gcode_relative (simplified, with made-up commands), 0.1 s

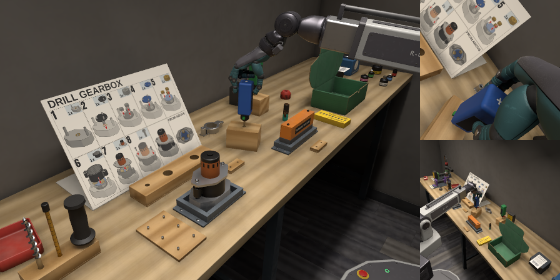R 695 -34 200, 0 0 -100, 100 3 0, 47, tips 15 17 122, 24 80 123, 6 78 123, -8 32 78, -18 32 70. Base. Camera 470 971 575, 29 -83 -48, -95 -32 -1

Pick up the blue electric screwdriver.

G91 G1 X0.0 Y0.0 Z0.0 A0.0 B0.0 C0.0 S42.8
M100 (index) 0.0 -1.8 0.0
M100 (middle) 0.0 -1.1 0.0
